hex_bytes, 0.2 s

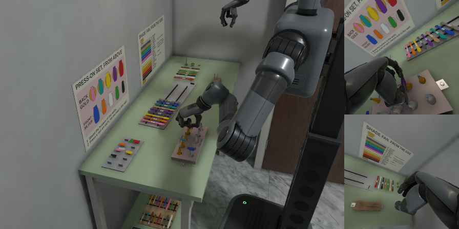R 294 438 1565, 1 100 0, -75 0 66, 22, tips 17 28 124, 25 66 125, 6 66 124, -13 40 66. L 66 734 1043, -1 100 2, 99 1 -13, 10, tips 17 -27 107, 25 -64 109, 6 -44 71, -13 -40 63. Base. Camera 790, 0 54 84, 100 0 0

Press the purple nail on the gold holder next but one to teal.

800800800800800800C5B800800800800800800800800800800800800800800800800800800E85800800800800800800800800800800800800800800800
